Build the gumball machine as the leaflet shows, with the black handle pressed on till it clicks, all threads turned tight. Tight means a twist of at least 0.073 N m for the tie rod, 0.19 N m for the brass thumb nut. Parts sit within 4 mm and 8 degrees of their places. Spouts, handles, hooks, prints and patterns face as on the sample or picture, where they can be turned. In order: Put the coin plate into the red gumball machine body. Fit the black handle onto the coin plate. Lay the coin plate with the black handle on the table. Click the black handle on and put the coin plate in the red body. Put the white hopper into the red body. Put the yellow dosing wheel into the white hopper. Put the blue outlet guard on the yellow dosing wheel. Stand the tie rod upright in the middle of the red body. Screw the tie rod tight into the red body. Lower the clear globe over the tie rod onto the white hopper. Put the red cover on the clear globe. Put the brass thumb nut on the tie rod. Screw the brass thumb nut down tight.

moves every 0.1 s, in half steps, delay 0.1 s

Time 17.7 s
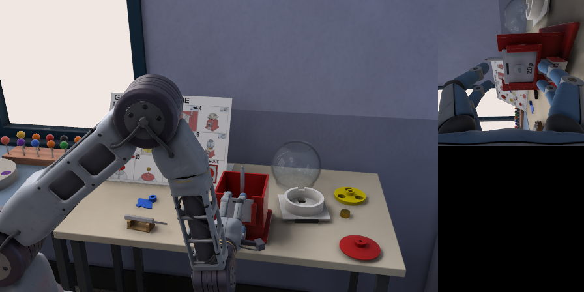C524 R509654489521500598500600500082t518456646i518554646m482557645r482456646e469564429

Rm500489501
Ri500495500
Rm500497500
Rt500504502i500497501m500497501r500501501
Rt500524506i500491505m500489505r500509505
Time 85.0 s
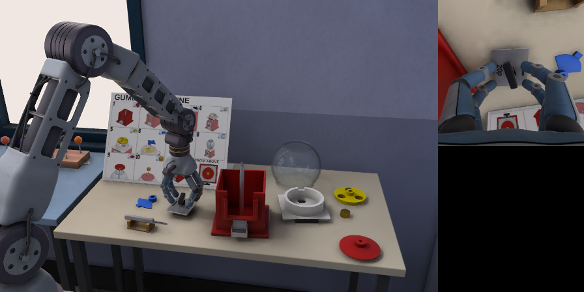C524 R470671536500600499407500537039t518468647i518523647m482527647r482465647e427547479

Rt500506500i500495500m500495500r500506500
Rt500506500i500495500m500495500r500506500
Rt500506500i500495500m500495500r500506500
Rt500506500i500495500m500495500r500506500
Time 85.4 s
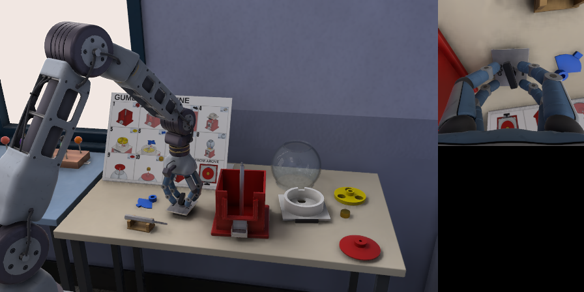C524 R470671536500600499407500537025t518476647i518517647m482521647r482472647e427547479

Rt500506500i500495500m500495500r500506500
Rt500506500i500495500m500495500r500506500
Rt500506500i500495500m500494500r500506500
Rt500506500i500495500m500494500r500506500
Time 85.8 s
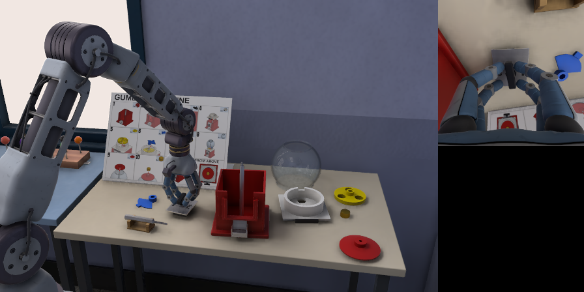C524 R470671536500600499407500537013t518483647i518512647m482516647r482479647e427547479

Rt500501500i500499500m500494500r500506500
Rt500500499i500500499m500499499r500506499
Rr500506499
Rt500508497i500490496m500490496r500509497
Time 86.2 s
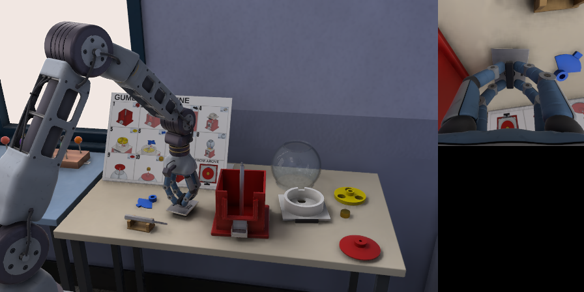C524 R470671536500600499407500537012t518484647i518512647m482513647r482485647e427547479

R500502500t500521491i500472486m500471486r500525488
R500504500t500532483i500459472m500457471r500538475
R500506500t500534479i500456466m500455466r500544468
R500508500m500456467
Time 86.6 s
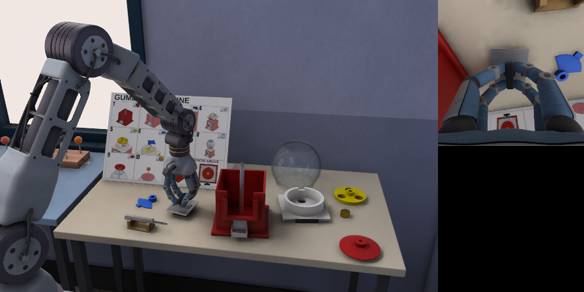C524 R470671536500600500407500537007t518487646i518510646m482510646r482487646e427547479

R500510500r500543469
R500512500i500456467
Rt500532480
R500514500
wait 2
R497510499
R497508499
R497502499
R499496498
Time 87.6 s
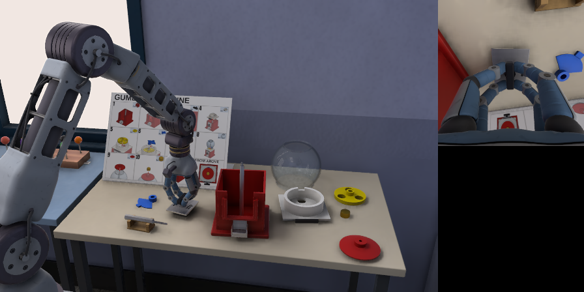C524 R470671536500600500407500537007t519487646i518510646m482510646r482487646e427547479

R499494498
R500492500
hold
hold
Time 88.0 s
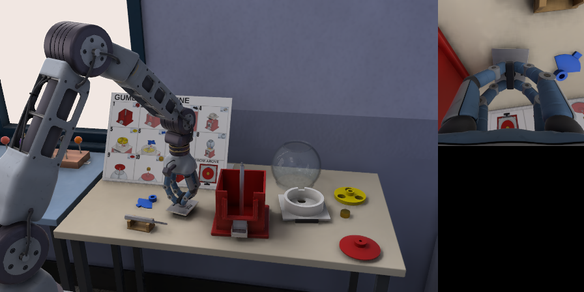C524 R470670536500600499407500537007t519487646i518510646m482510646r482487646e427547479

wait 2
R500502500
R500506500
R500508500
R500510500
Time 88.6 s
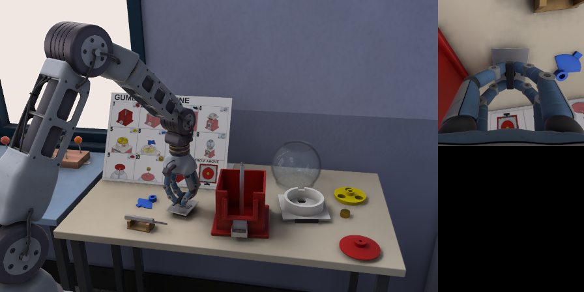C524 R470671536500600499407500537007t519487646i518510646m482510646r482487646e427547479

R500510500
R500514500
R500518500
R500520500
R499524498
R499526498
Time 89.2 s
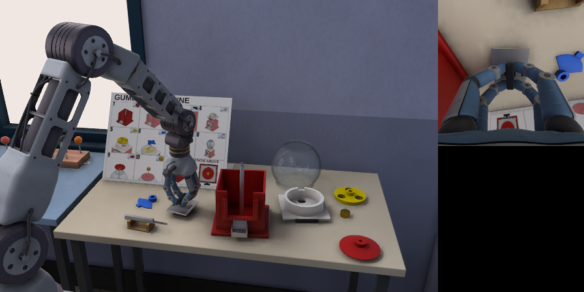C524 R470672536500600500407500537006t519487646i518510646m482510646r482487645e427547479

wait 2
R498522501
R500518500
R500512500
R500506500
R500500500
R500494500
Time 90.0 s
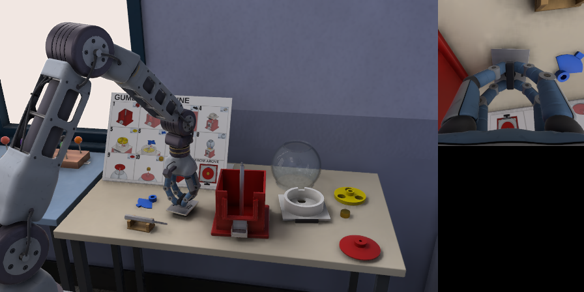C524 R470672536500600499407500537007t519487646i518510646m482510646r482487646e427547479

R500490500
R500490500
R500494500
hold
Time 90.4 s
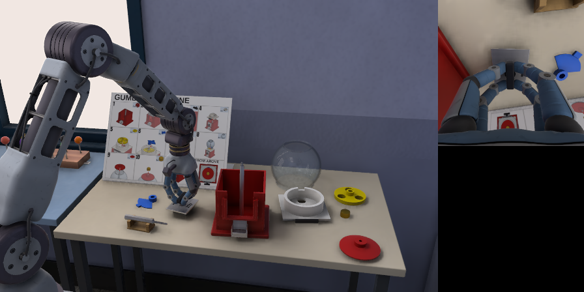C524 R470670536500600499407500537007t519487646i518510646m482510646r482487646e427547479

R500498500
hold
R500496500
R500486500
R500470496501500502500
R503454484505508509500
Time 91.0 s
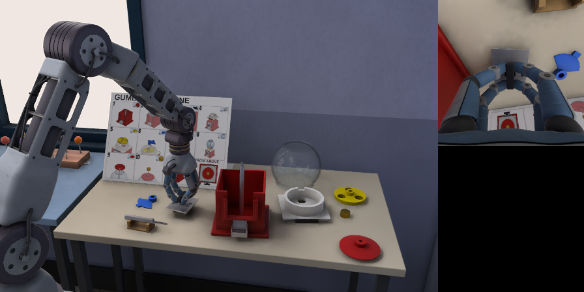C524 R470669536500600500407500537007t519487646i518510646m482510646r482487646e426546478

R506444470511516517500
R510444453517524528500
R511450443521530535500
R511452438528534541500
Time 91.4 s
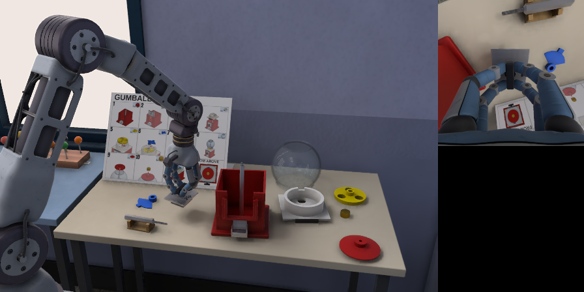C524 R471658529486599509414483548007t519487646i518510646m482510646r482487645e426541466

R510450441532536541500
R513452448535534542500
R513454455539534541500
R519456461542534538500
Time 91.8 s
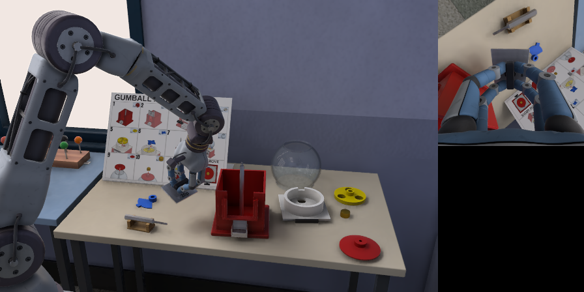C524 R472649520467588533433453558007t519487646i518510646m482510646r482487645e429539457

R527456462544534533500
R535460463545532530500
R544464462547534527500
R555470458550536524500
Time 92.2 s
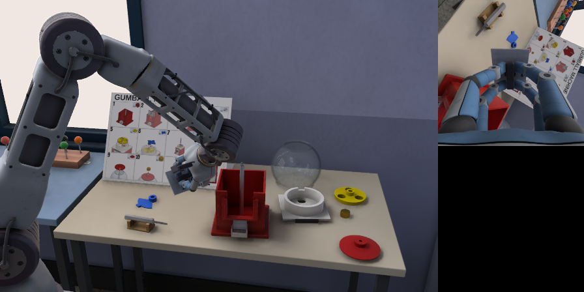C524 R479638512460560569465420549007t519487646i518510646m482510646r482487645e436540445

R564478455550538520500
R572490447548542514500
R576502442545544511500
R579514432540546511500
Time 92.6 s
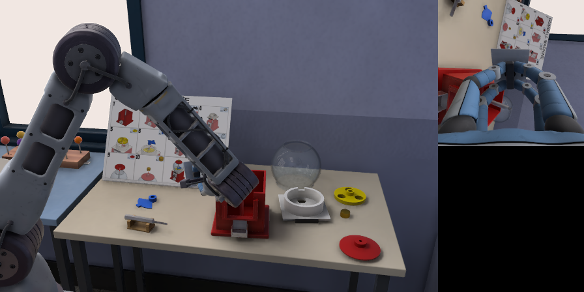C524 R493633503477528593487404525007t519487646i518510646m482510646r482487645e447545436

R577524433537544508500
R567530451529538504500
R555532475522530502500
R533526503513518501500
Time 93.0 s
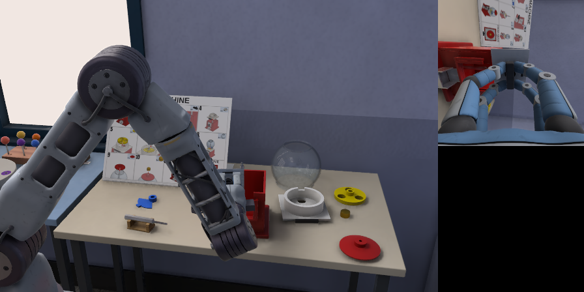C524 R508638492504504600495400504007t519487646i518510646m482510646r482487645e460554430

R515520518505508502500
R503510518
R501504508
hold
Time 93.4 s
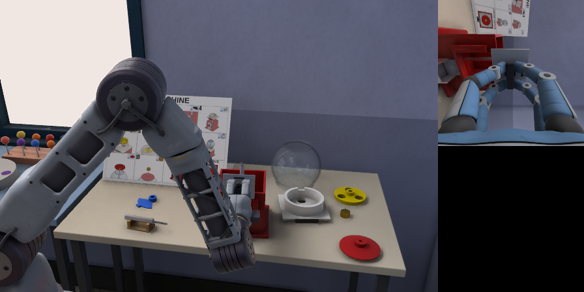C524 R512641494510500599497400501007t519487646i518510646m482510646r482487645e463557431

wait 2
R501500504
R503500507498500501500
R504500511496500500500
R504500511
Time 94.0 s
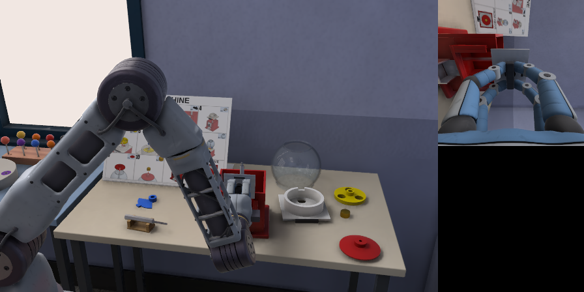C524 R512641495510501599497400501007t519487646i518510646m482510646r482487645e463557432

R504500511496498501500
R503500509
hold
hold
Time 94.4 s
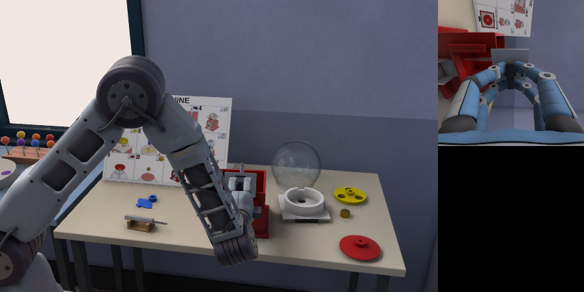C524 R513641497509504600497400504007t519487646i518510646m482510646r482487645e462556433

hold
R501504502
R501510502
R501514502
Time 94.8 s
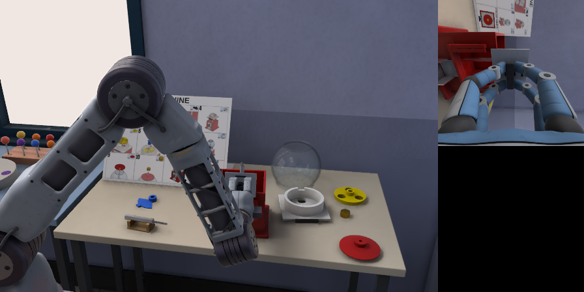C524 R513642497509504600497400504007t519487646i518510646m482510646r482487645e463557433

R500514500
R500510500499500498500
R500508500
hold
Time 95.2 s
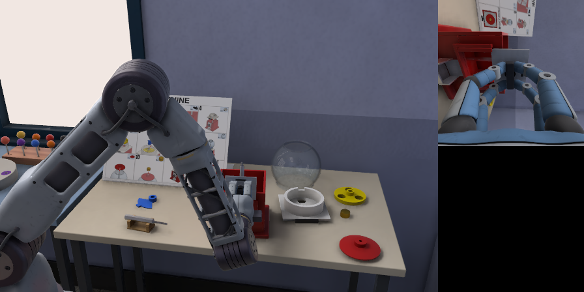C524 R513644497510504599497400504007t519487646i518510646m482510646r482487645e464558433

hold
R501500502
hold
R501502502
R501508502
R501516502
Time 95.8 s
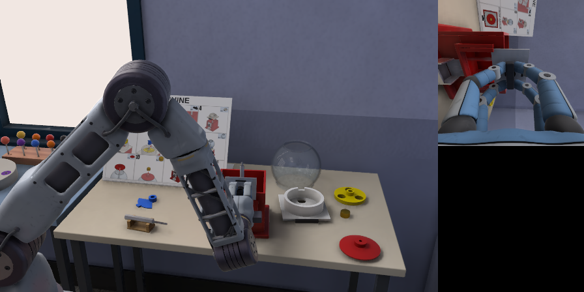C524 R513645497509504599497400504007t519487646i518510646m482510646r482487645e464558433

R500524500
R500532500
R500534500
R501536502
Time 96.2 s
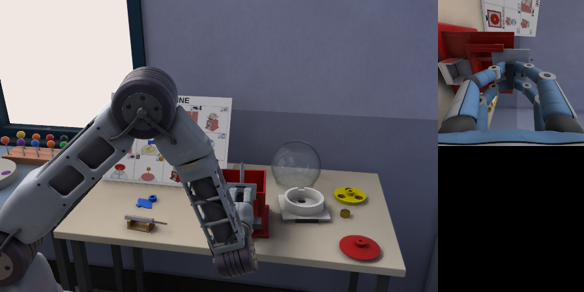C524 R513650497509504599497400504007t519487646i518510646m482510646r482487645e467561433

R501532502
R498530501
R498522501
R500518500
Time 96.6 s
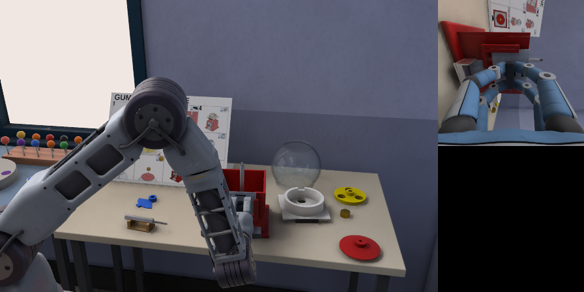C524 R513657497509503599497400504007t519487646i518510646m482510646r482487646e472567433

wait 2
R500500500498500501500
hold
Rt500525486i500464477m500465477r500534479
Rt500509496i500486494m500487494r500513495
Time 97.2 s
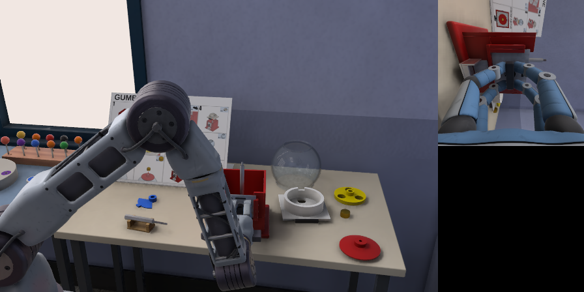C524 R513658497509504599497400504007t519486646i518510646m482510646r482487646e473568433

R500498500t500499500i500500501m500500501r500500501
Ri500501500m500501500r500499500
hold
Rt500501499i500501499m500501499r500501499
Rt500499499i500503499m500502499r500499499
Rt500494499i500509500m500509500r500494499
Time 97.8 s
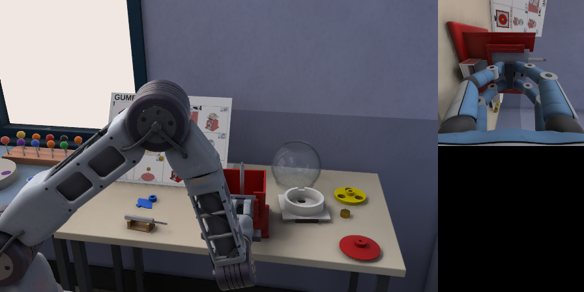C524 R513658497509504599497400504013t519484646i518512646m482512646r482484646e473568433

R500500500t500489500i500514501m500514501r500489500
R499500492i500511501m500511501
R497500482t500496501r500495501
R497496469r500499501
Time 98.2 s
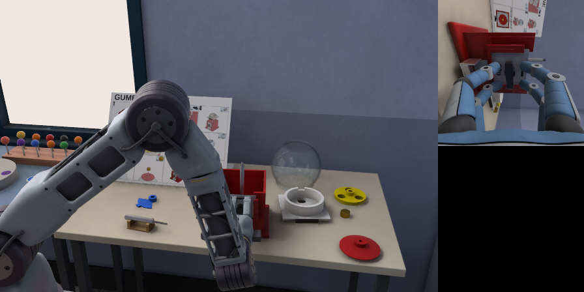C524 R513658495509504599497400504035t519473646i518524647m482524647r482474646e473567432

R495490463t500502500
R496468467t500501500r500501500
R499446479
R499434485
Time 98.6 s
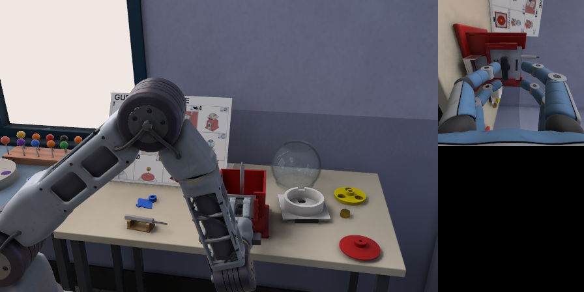C524 R512652489509504599497400504034t519475647i518525647m482525647r482475647e469563428

R498436488
R499450492
R499466496
R499484498
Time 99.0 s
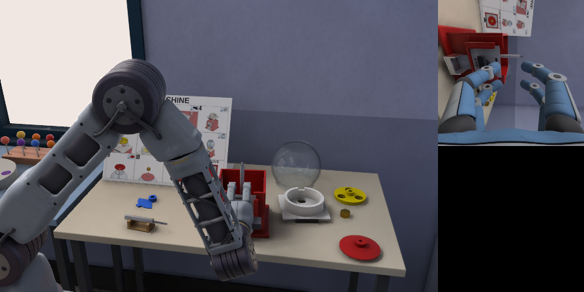C524 R512641487509504599497400505034t519475647i518525647m482525647r482475647e461556427

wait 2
Rm500501500
Rt500488502i500512502m500512502r500488502
Rt500462501i500538501m500538501r500462501
Rt500439491i500562491m500562491r500438491
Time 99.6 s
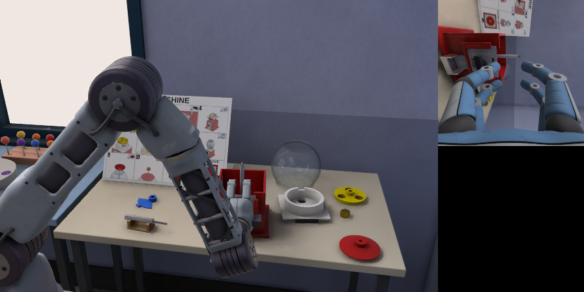C524 R512641487509504599497400504046t519468648i518531648m482531648r482469648e461555427

Rt500440480i500564481m500563481r500437481
Rt500460479i500544479m500544479r500456479
hold
Rt500492493
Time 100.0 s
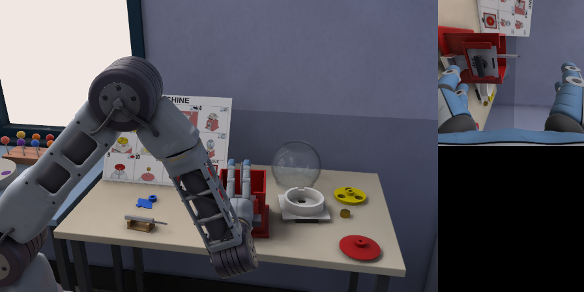C524 R512641487509504599497400504126t519408635i518595635m482594635r482406635e461555427

Rm500503498r500497498
Rt500498497
Rt500501501i500498502m500497502r500503502
R503504501500500504500t500504504i500494504m500492505r500508505
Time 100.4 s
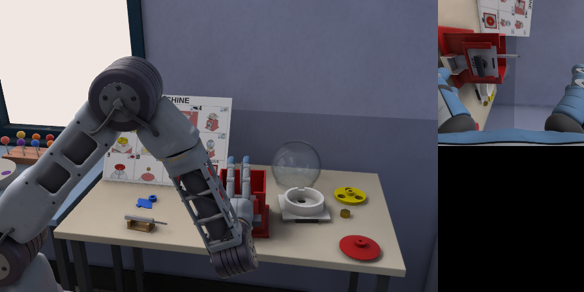C524 R512641487509504599497400504126t519400627i518601630m482602629r482398629e461555427

R503508503496498508500t500508507i500490506m500489507r500511507
R507514506491498516500t500510508i500488507m500488507r500511507
R507522508486498525500t500511508i500489507m500488507r500511507
R513530512481496535500t500511508i500490507m500490507r500510506
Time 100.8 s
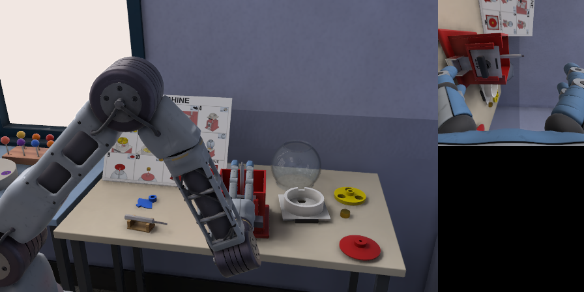C524 R513644488508511599508401510126t519410636i518589637m482588638r482411637e461555428

R516536515477496541500t500511507m500491506r500506504
R522538518473498547500t500503502i500495503m500497502r500505503
R525534516469502550500t500502502i500495503m500496503r500504503
R533522515468508551500t500501501r500504503
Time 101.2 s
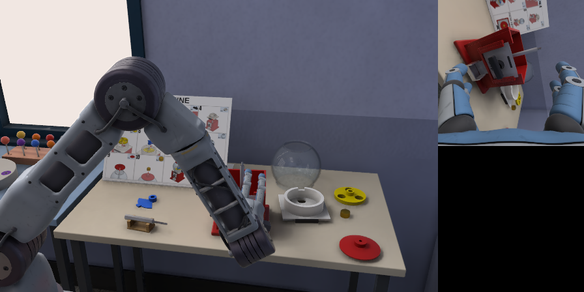C524 R516651491500527596533409525126t519419642i518582642m482581642r482418642e462556430

R541510512465512549500t500503502
R548498514466518547500t500507503i500488505m500488505r500512505
R552488513466524545500t499500500i500499500m500499500r500501500
R554474514469532542500t500499500i500502499
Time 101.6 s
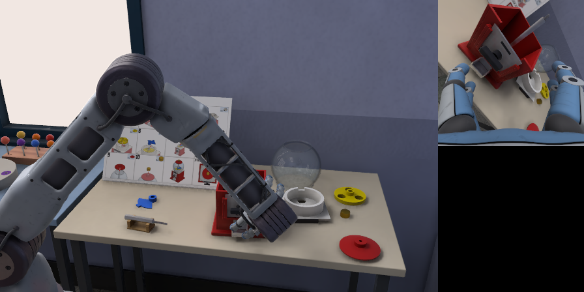C524 R526653494496551586567437540126t519423645i518574646m482574646r482426646e461555436

R557466515470538539500t500498499
R558460519473542536500i500503499m500503499
R559456521474544533500
R558454525477548530500
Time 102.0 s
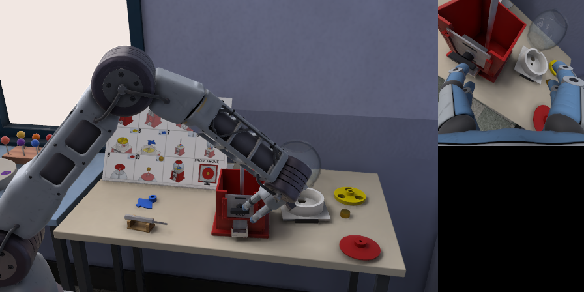C524 R538645497503567574589465528126t519421644i518579644m482579644r482422644e457552440

R556456530480552527500
R554462537483554523500
R552470542485556523500
R549484552489558521500
